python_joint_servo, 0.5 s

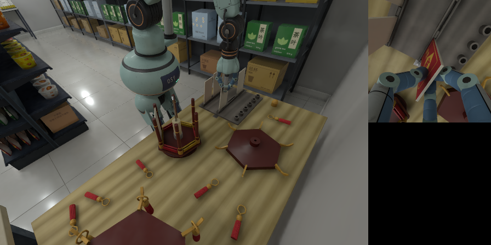R joints -4 32 125 1 19 11, 389 34 130, 0 1 -100, 99 -12 -1, 2, tips 0 -10 146, 7 5 145, -7 5 146. Torso joints 318. Base. Camera 649 -595 562, -47 55 -69, 81 58 -8
arm.servo_j([-0.078, 0.559, 2.181, 0.010, 0.330, 0.194])
arm.gripper.move(0.002)
arm.move_thumb(0.000, -0.010, 0.146)
arm.move_index(0.007, 0.005, 0.145)
arm.move_middle(-0.007, 0.005, 0.146)
torso.move(0.318)
base.move(0.000, 0.000, 0.000)

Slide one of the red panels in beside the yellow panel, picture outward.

arm.servo_j([0.000, 0.413, 2.257, 0.024, 0.397, 0.128])
arm.gripper.move(0.000)
arm.move_thumb(0.000, 0.002, 0.140)
arm.move_index(-0.006, -0.005, 0.137)
arm.move_middle(0.007, -0.005, 0.136)
